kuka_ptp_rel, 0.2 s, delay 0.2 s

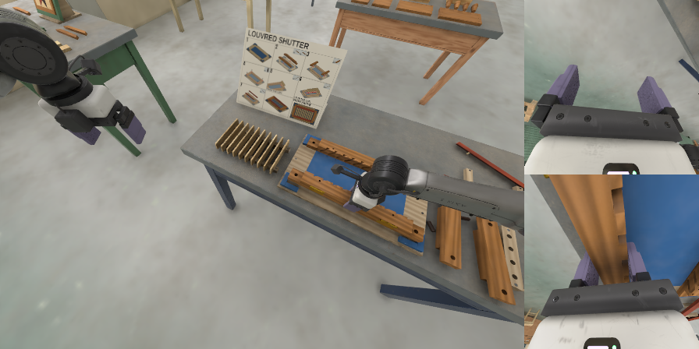R joints 91 63 -108 121 -98 74 -2, 426 -301 47, 1 2 -100, 87 -50 0, 44. L joints 117 56 -102 102 107 -97 45, 500 324 290, 0 0 -100, 0 -100 0, 94. Torso joints 308. Base. Head -1 61. Camera 226 -1 587, 49 -1 -87, -2 -100 0

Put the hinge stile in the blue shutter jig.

R: PTP_REL {A1 -0.23, A2 -0.07, A3 -0.08, A4 -0.07, A5 -0.23, A6 -0.21, A7 0.06}
R: GRIP(32.9)
